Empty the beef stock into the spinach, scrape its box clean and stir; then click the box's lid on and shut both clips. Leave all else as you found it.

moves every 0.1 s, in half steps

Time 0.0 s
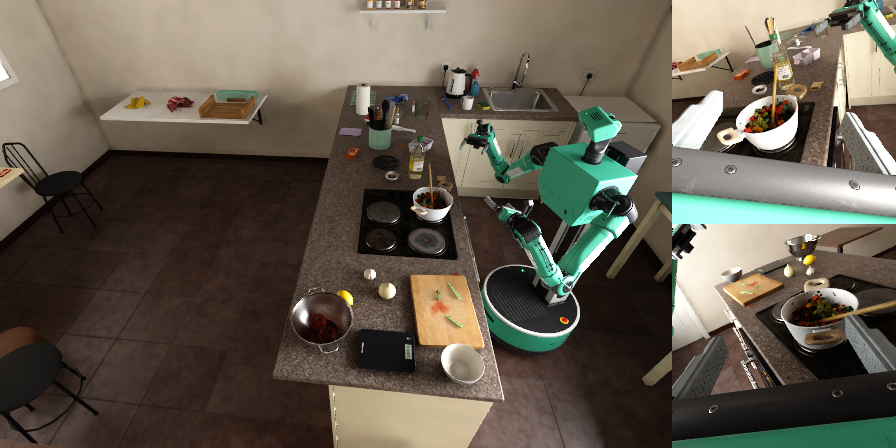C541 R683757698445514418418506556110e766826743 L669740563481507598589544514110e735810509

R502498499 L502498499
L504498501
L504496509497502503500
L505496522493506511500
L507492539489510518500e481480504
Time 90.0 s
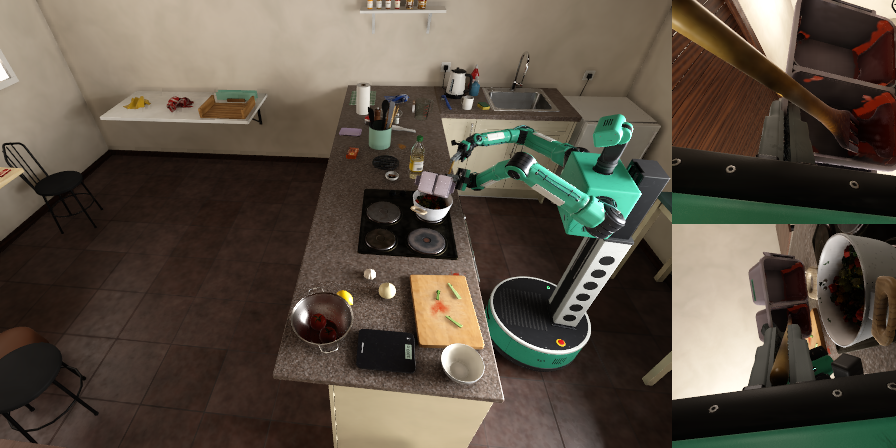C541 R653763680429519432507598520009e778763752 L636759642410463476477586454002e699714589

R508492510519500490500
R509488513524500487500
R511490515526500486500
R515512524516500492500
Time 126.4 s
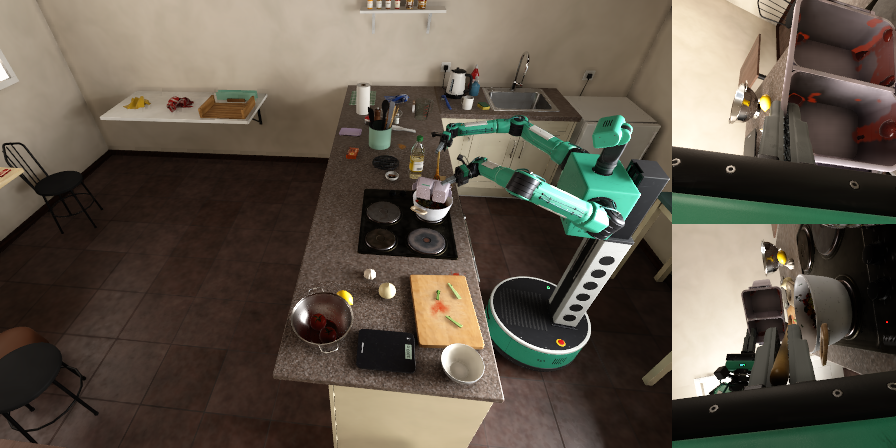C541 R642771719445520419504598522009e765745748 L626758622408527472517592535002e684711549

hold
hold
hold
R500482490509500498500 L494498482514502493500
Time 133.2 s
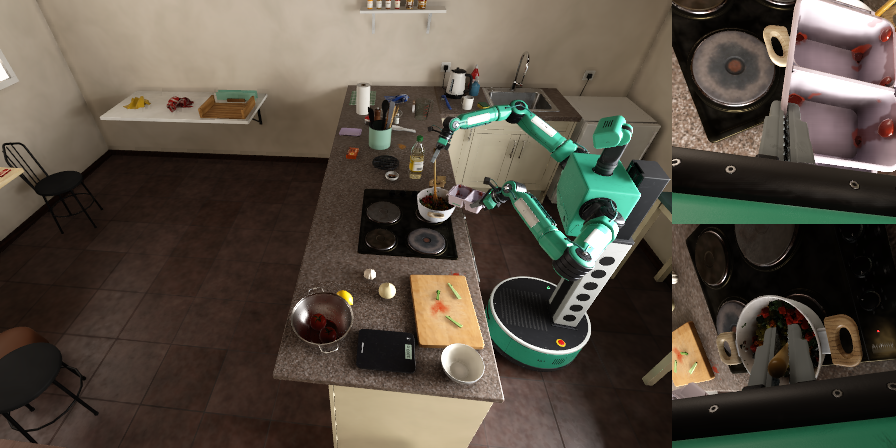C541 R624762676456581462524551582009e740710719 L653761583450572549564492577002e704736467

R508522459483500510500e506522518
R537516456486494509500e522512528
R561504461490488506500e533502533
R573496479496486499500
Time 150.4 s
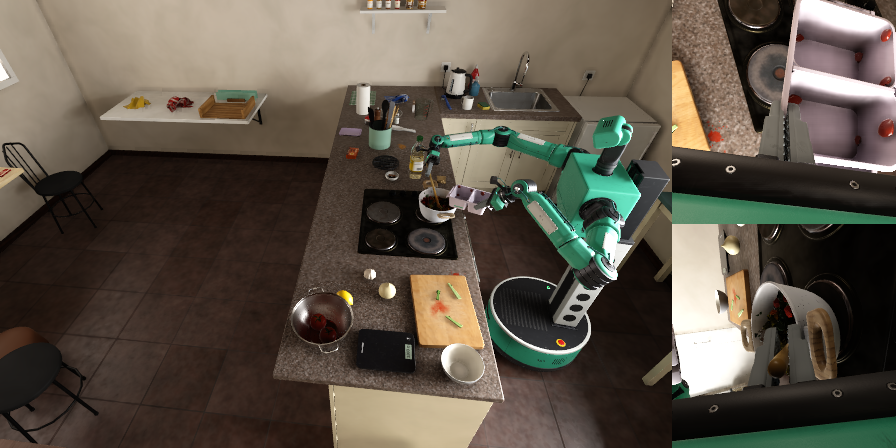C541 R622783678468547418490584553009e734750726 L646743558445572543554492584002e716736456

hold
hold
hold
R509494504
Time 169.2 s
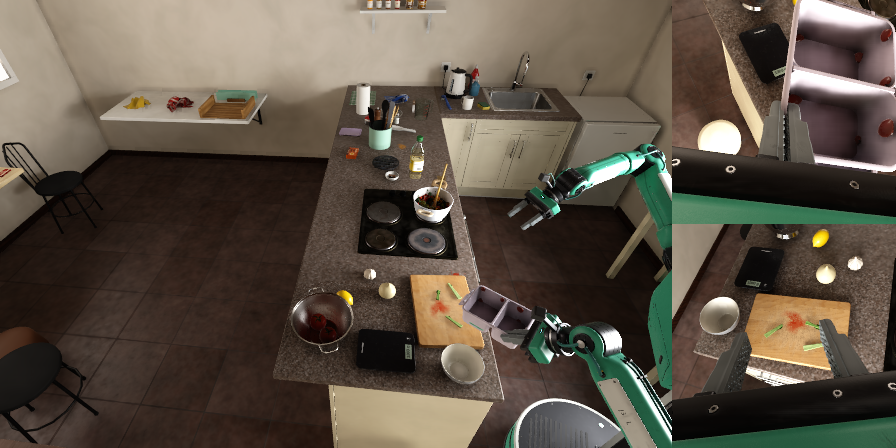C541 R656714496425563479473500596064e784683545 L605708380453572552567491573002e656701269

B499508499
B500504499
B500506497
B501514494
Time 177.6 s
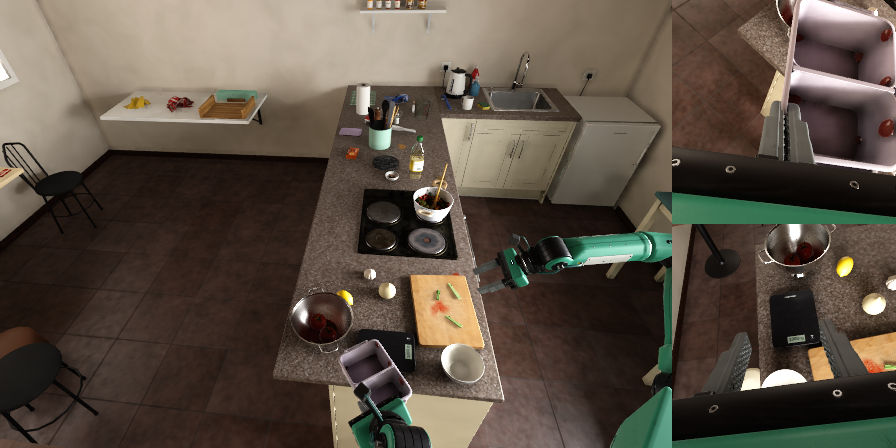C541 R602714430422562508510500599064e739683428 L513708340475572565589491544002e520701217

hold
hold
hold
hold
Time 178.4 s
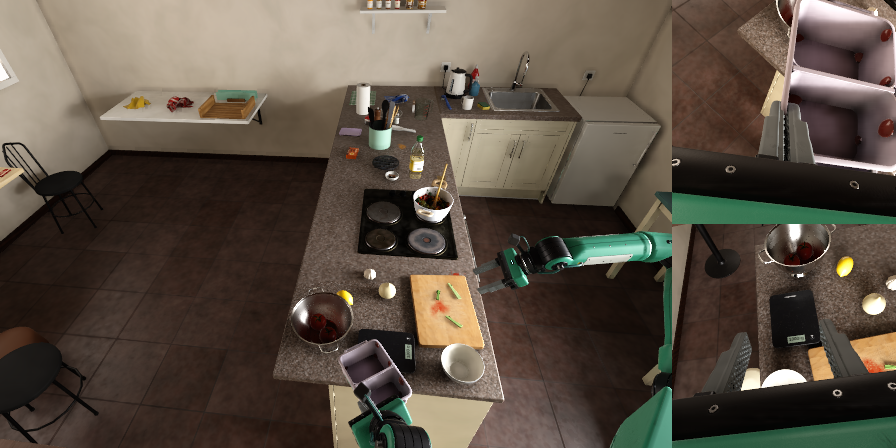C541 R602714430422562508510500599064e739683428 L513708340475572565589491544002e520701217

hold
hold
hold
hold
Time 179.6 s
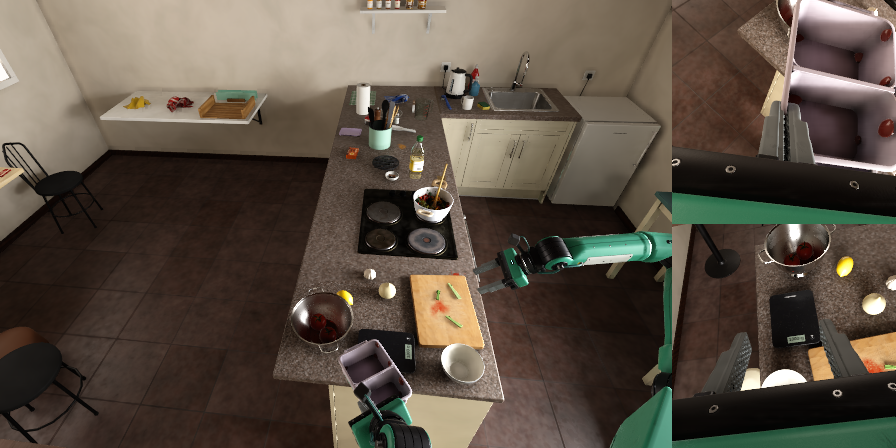C541 R602714430422562508510500599064e739683428 L513708340475572565589491544002e520701217

hold
hold
hold
hold
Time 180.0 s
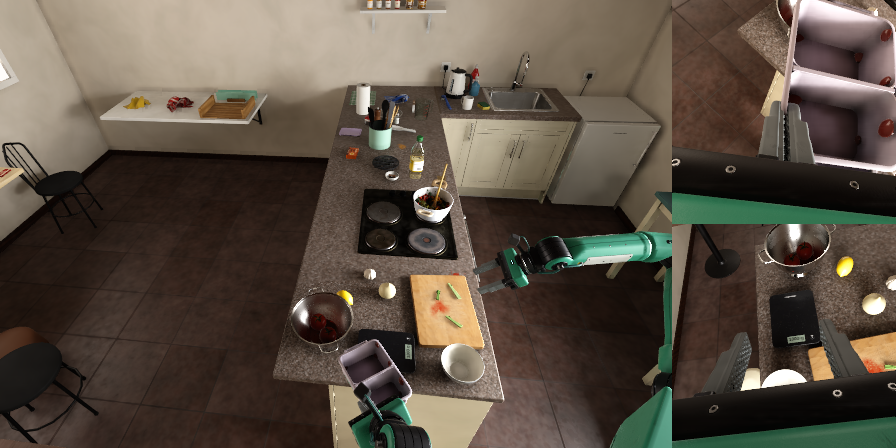C541 R602714430422562508510500599064e739683428 L513708340475572565589491544002e520701217

hold
hold
hold
hold
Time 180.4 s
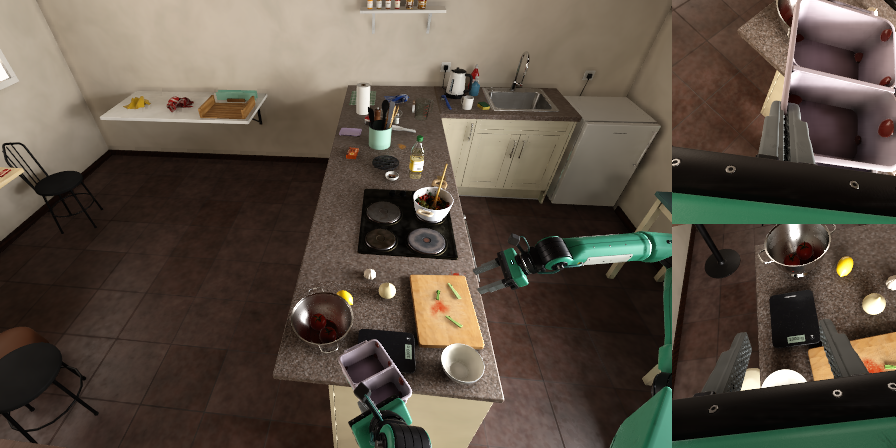C541 R602714430422562508510500599064e739683428 L513708340475572565589491544002e520701217

hold
hold
hold
hold
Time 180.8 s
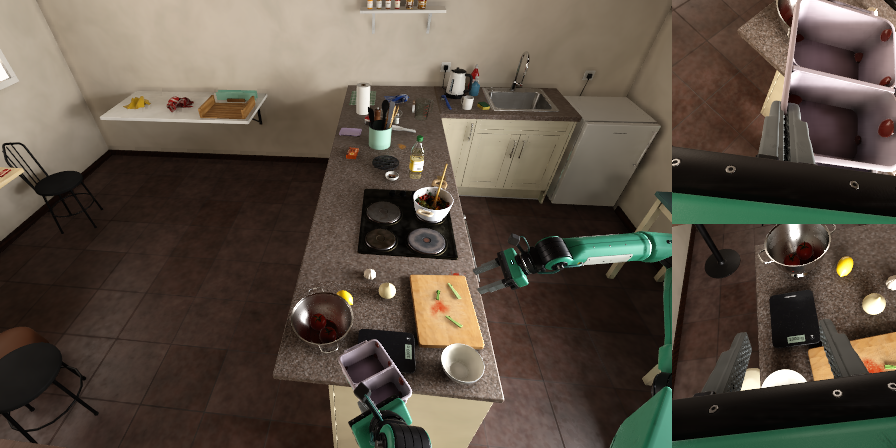C541 R602714430422562508510500599064e739683428 L513708340475572565589491544002e520701217

hold
hold
hold
hold
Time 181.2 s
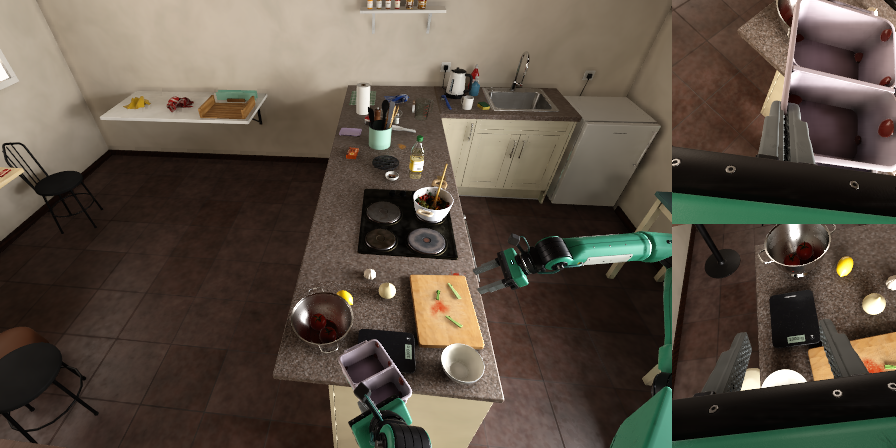C541 R602714430422562508510500599064e739683428 L513708340475572565589491544002e520701217

hold
hold
hold
hold
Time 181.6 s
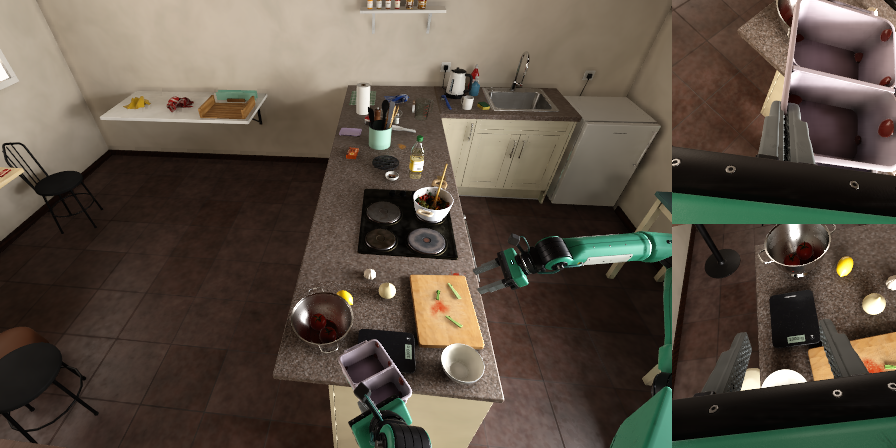C541 R602714430422562508510500599064e739683428 L513708340475572565589491544002e520701217

hold
hold
hold
hold
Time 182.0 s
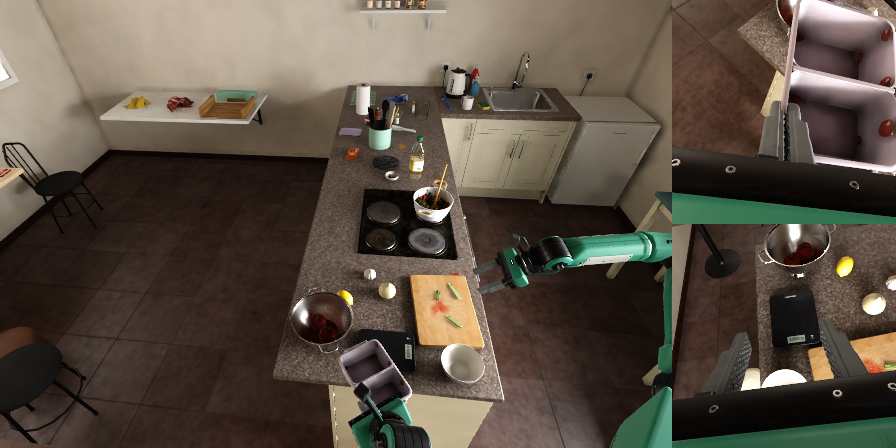C541 R602714430422562508510500599064e739683428 L513708340475572565589491544002e520701217

hold
hold
hold
hold
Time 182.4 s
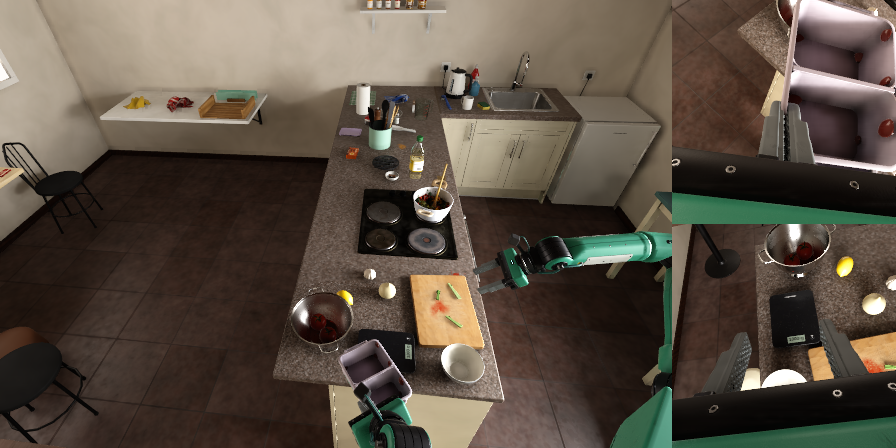C541 R602714430422562508510500599064e739683428 L513708340475572565589491544002e520701217

hold
B499501497
B496506489
B491513475
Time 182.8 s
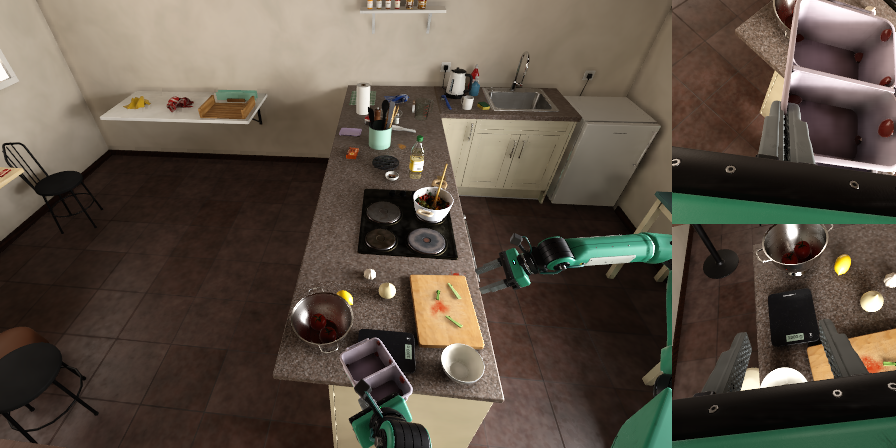C541 R605715430423562510512500599064e740683426 L514708342476572565590491542002e519701217

B485520461
B481526449
B478531439
B475536430
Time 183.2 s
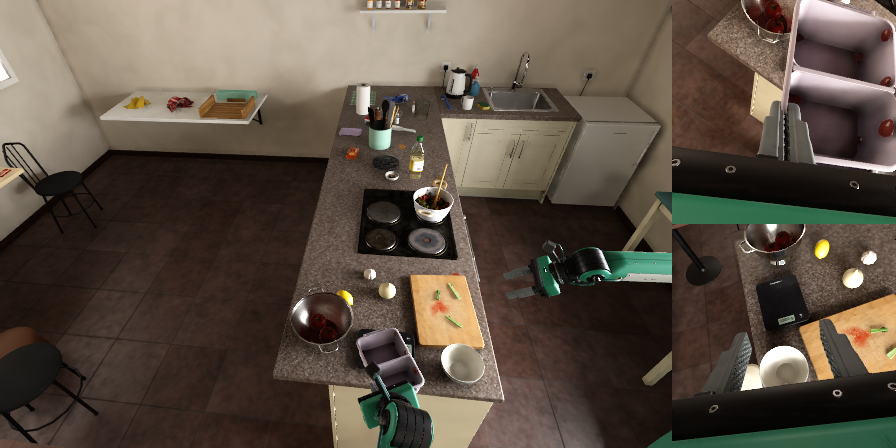C541 R626714424425562522528500596064e757683402 L522708351486571569596491528002e509701226

B473539424
B473540422
B474539423
B475537427
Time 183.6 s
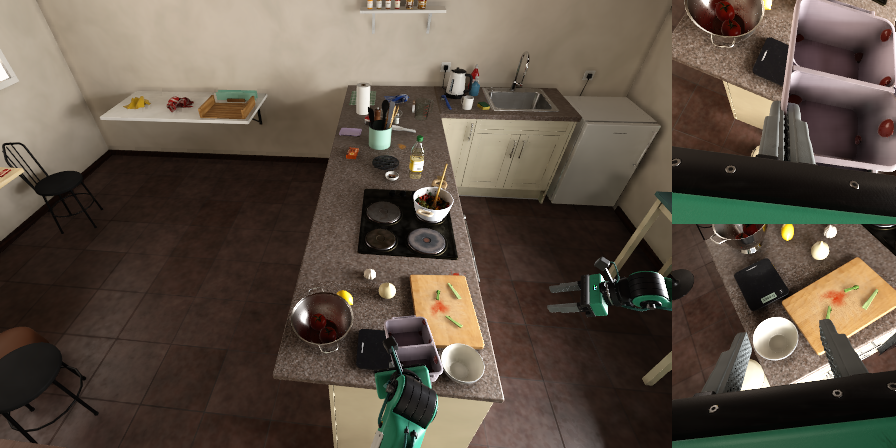C541 R652714411432562538548500588064e775683361 L535708363502572570599491506002e495701244

B477533435
B480529443
B484523454
B488516468
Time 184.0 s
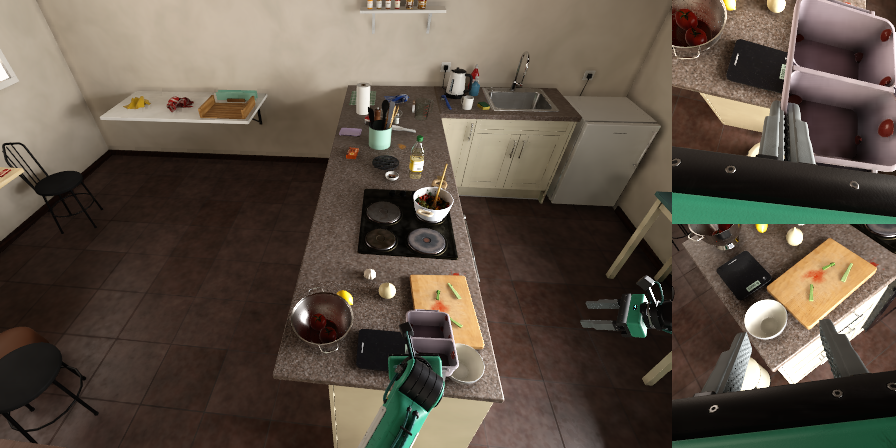C541 R668714398438562548561499579064e783683327 L545708369513572569599491491002e487701260

B493508483
B497506491
B498513488
B496526478
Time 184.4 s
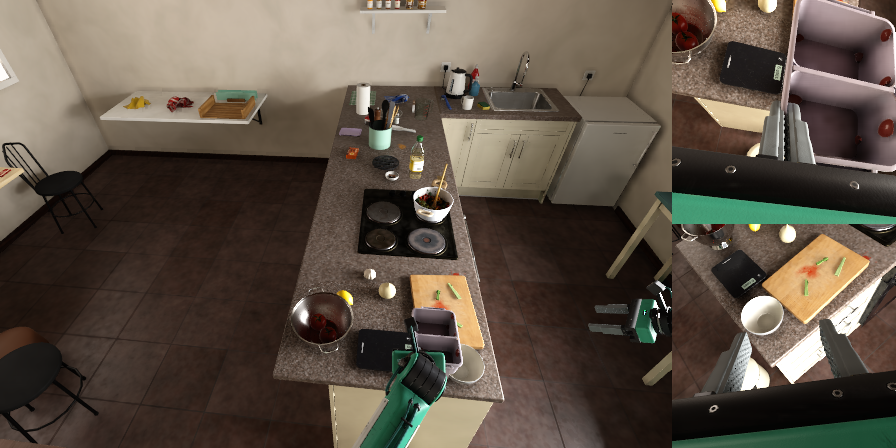C541 R672715396440562550564500577064e783683319 L548708372515572568599492487002e484701264

B494540467
B493551458
B492559451
B491562448
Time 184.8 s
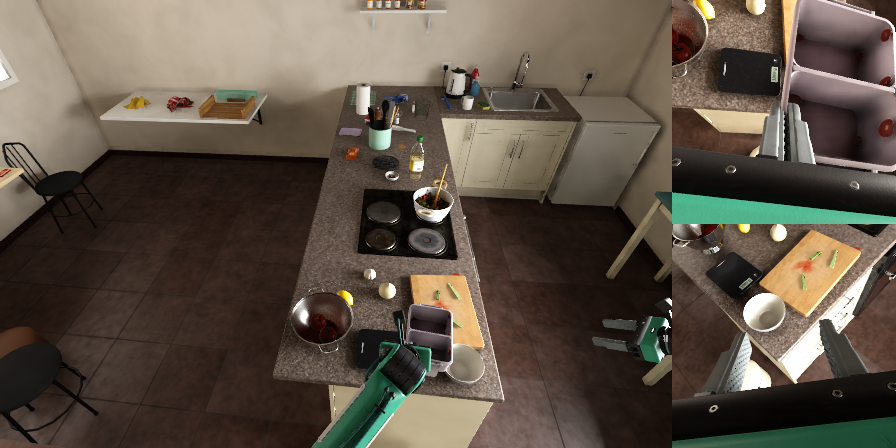C541 R669714384447562558573499568064e772682296 L542708375524571566596491474002e469701275

B492562448
B493558451
B493550458
B494540466
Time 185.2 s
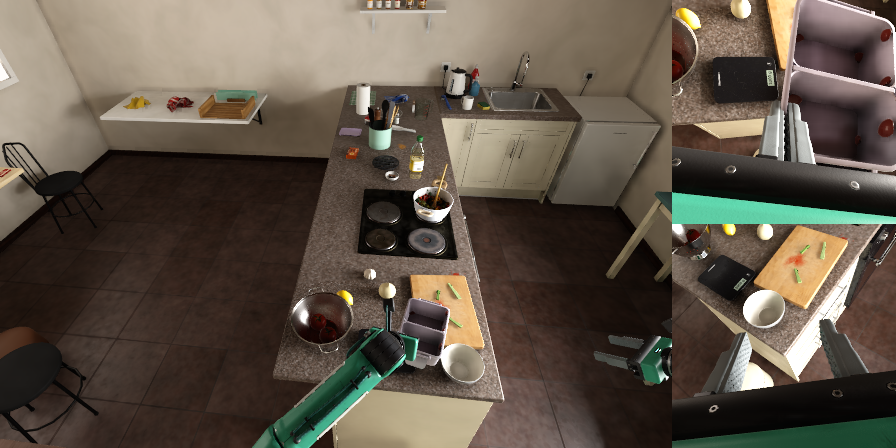C541 R666714374455563564582499557064e756683271 L539709382533572562592491462002e453701294

B496527477
B498513489
B499507498
B500511500
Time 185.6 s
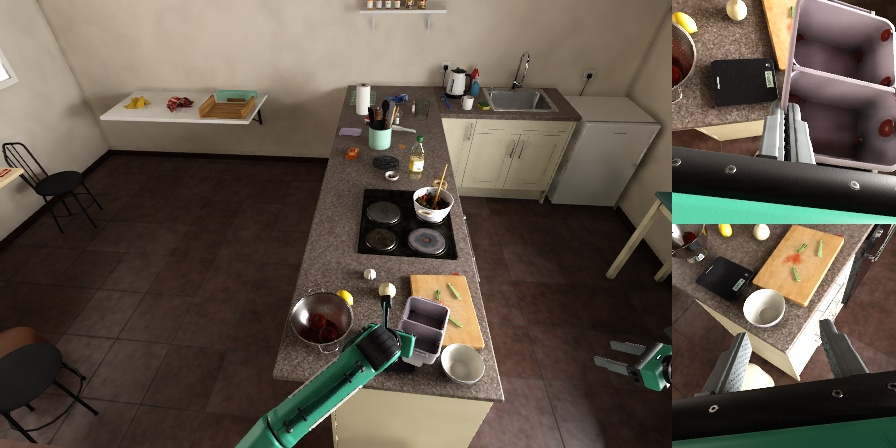C541 R665715371457562565584500555064e750683264 L539708383534572561591491459002e448701299

B500520500
B500529500
B500539501
B500547501
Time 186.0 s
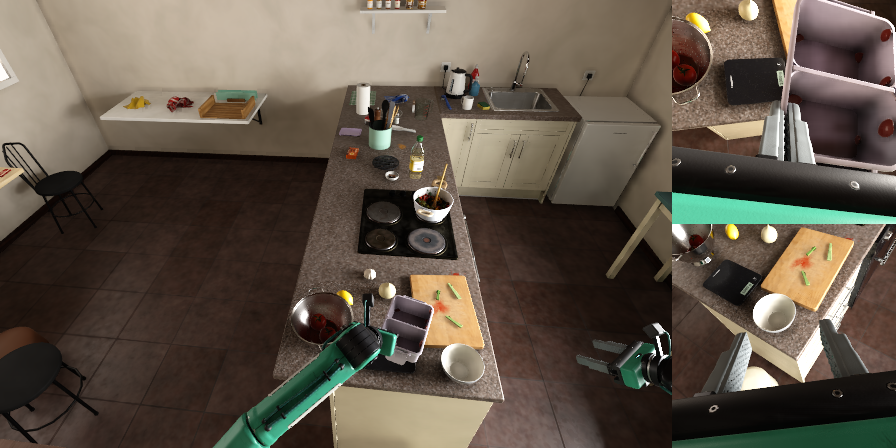C541 R652714372457562565583500555064e739682265 L525708384534572561591491459002e437701300

B500554500
B500559500
B500565500
B500567501
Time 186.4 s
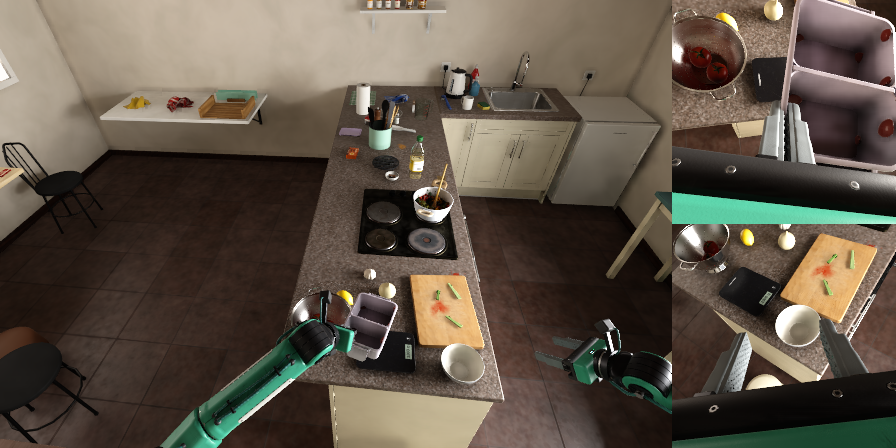C541 R627715375457562565583500555064e715683268 L501708387534572561591492459002e413701303

B500572501
B500572500
B500574500
B500573500
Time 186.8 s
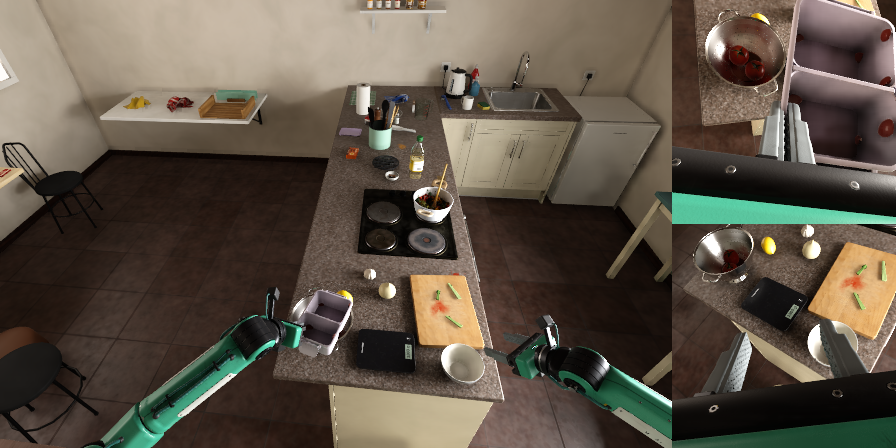C541 R596714379457562565583500555064e685683271 L470708391534572561591491459002e383701306

B500570501
B500567501
B500563500
B500557500
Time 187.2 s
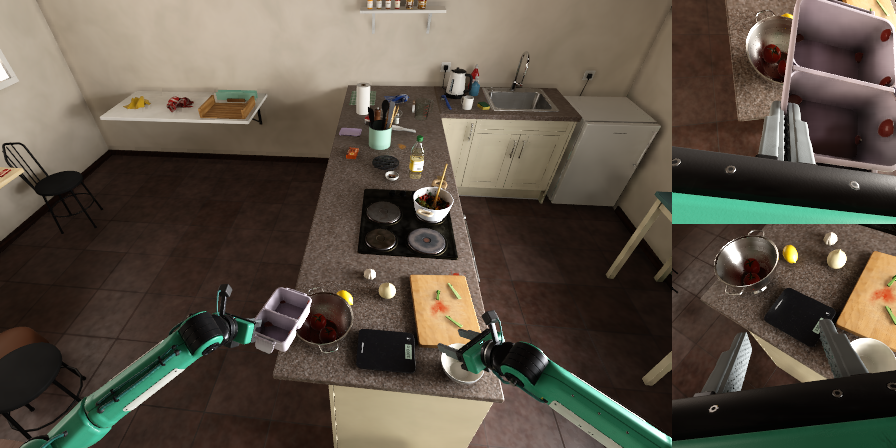C541 R568714382457563565583499555064e657683275 L442708394534572561591491459002e355701309

B500550500
B500543500
B500534500
B500525501
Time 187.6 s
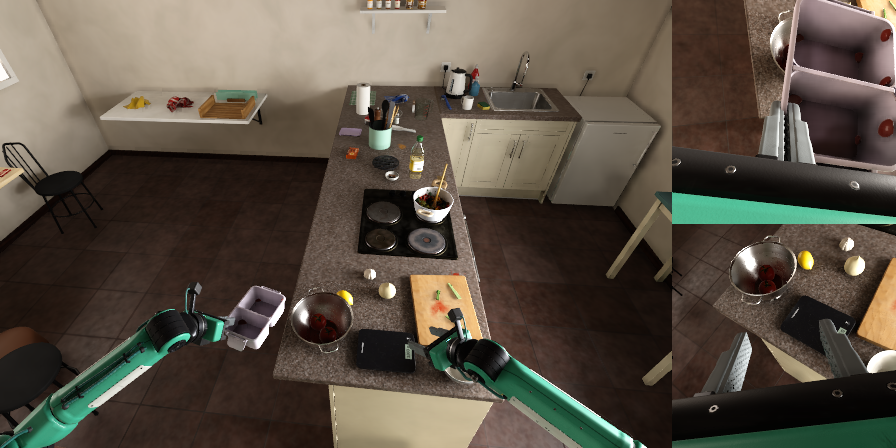C541 R551714384457563565583499555064e639683277 L425708396534571561591491459002e337701311

B500517500
hold
B501505500
B504508501
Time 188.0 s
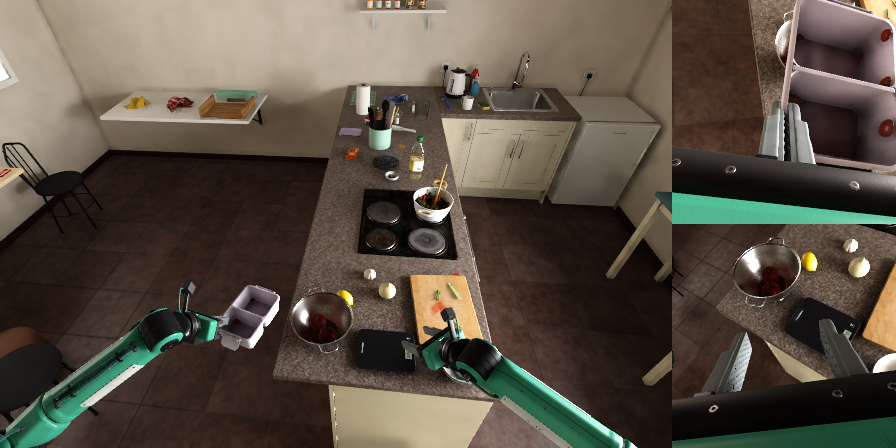C541 R549714384457562565583500555064e634683277 L422708396534572561591492459002e332701312

B508516500
B512523500
B515531500
B519538500
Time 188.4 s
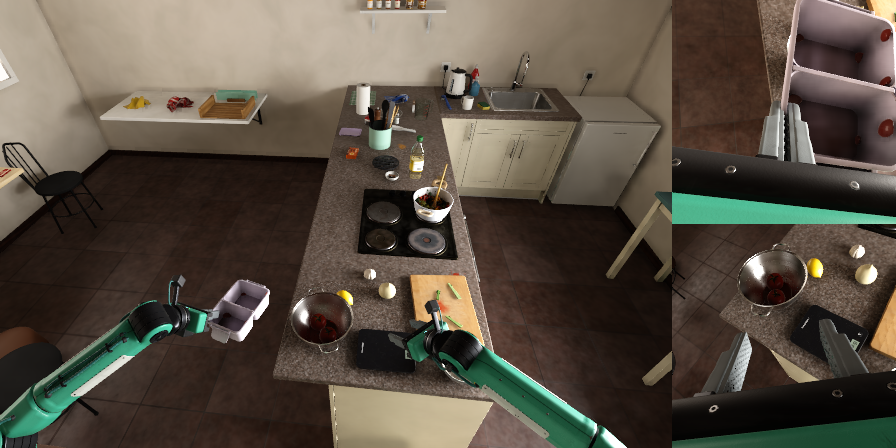C541 R538715391457562565583500555064e625683284 L412708403534572561591491459002e323701317

B522543500
B524548500
B526553500
B529558500
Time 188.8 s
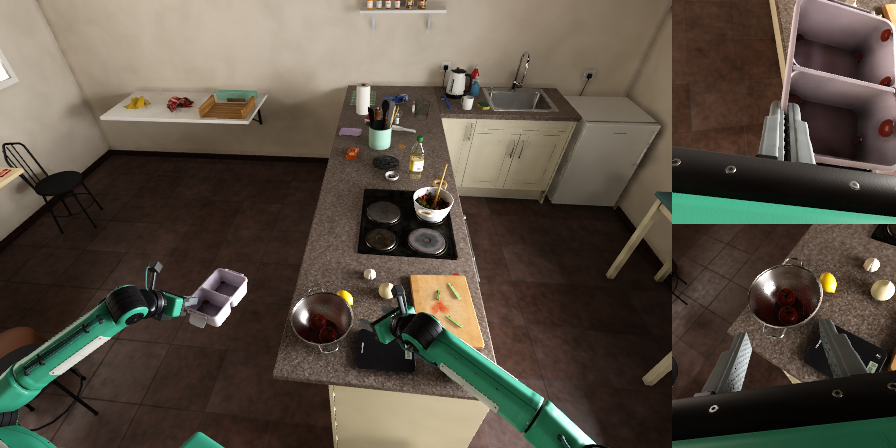C541 R520714403457562565583500555064e607683295 L393708415534572561591492459002e305701329

B531561500
B531564500
B533566500
B533567500
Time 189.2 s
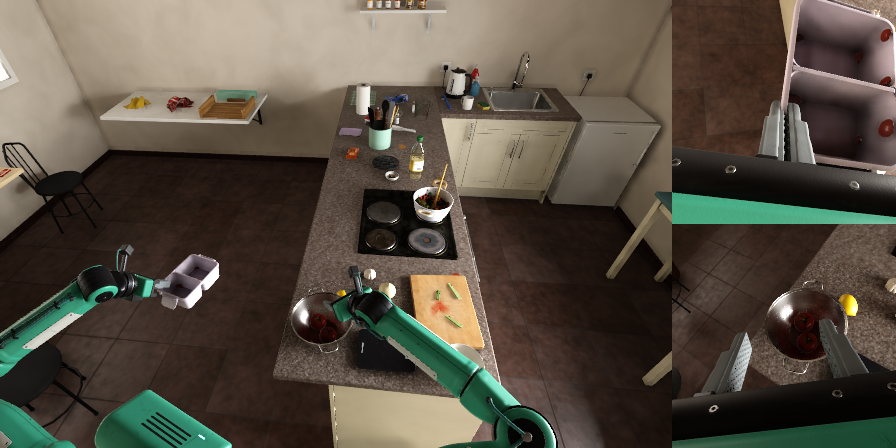C541 R494714420457562565583500555064e582683311 L367708431534572561591491459002e280701345

B533567500
B533567500
B533565500
B531563501
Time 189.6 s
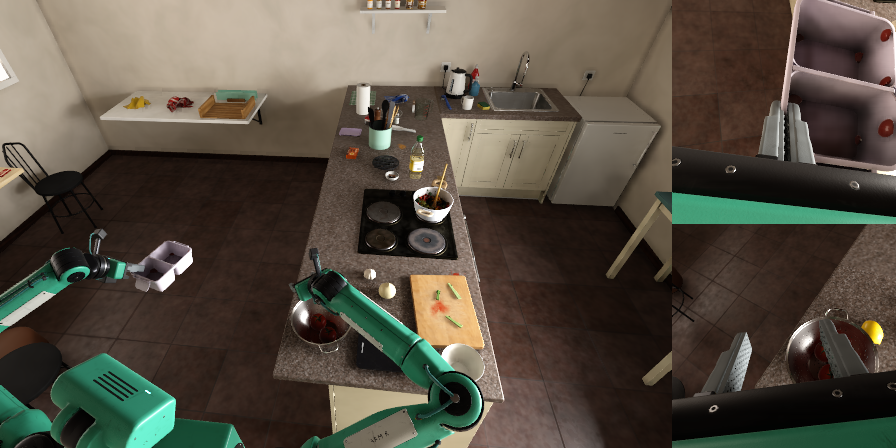C541 R468714436457562565583499555064e556683327 L341708448534572561591491459002e254701361

B530560501
B528556500
B525551500
B523547500
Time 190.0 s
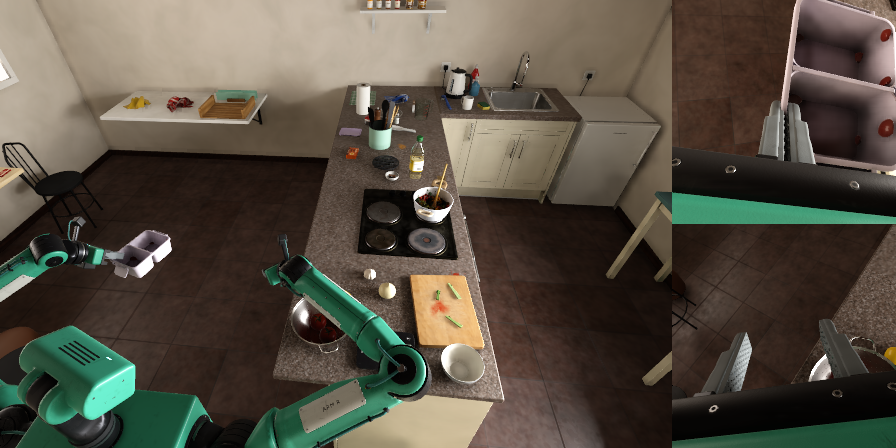C541 R446714450457563565583499555064e534683342 L319708462534572561591491459002e232701375

B520540500
B517533500
B513527500
B510520500
